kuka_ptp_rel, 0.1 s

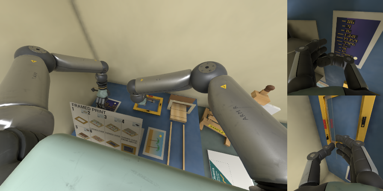R joints 92 -15 -117 82 -68 -27 9, 546 133 102, 54 0 -84, -84 0 -54, 0, tips 0 -9 144, 23 9 146, 0 9 146, -23 9 146. L joints 96 47 -133 80 -72 21 -63, 447 426 56, -37 1 -93, 93 -6 -37, 0, tips 0 -25 100, 23 -30 146, 0 -30 146, -23 -30 146. Torso joints 847. Base. Head 15 52. Camera 128 23 707, 59 15 -79, 25 -97 0

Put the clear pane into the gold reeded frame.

R: PTP_REL {A1 -0.18, A2 0.23, A3 0.22, A4 -0.36, A5 0.26, A6 0.81, A7 -0.70}
R: GRIP(4.3)
R: SET_thumb({thumb_x 0.0, thumb_y -2.0, thumb_z 0.9})
R: SET_index({index_x 0.0, index_y 2.1, index_z 0.8})
R: SET_middle({middle_x 0.0, middle_y 4.0, middle_z 0.4})
R: SET_ring({ring_x 0.0, ring_y 2.2, ring_z 0.9})
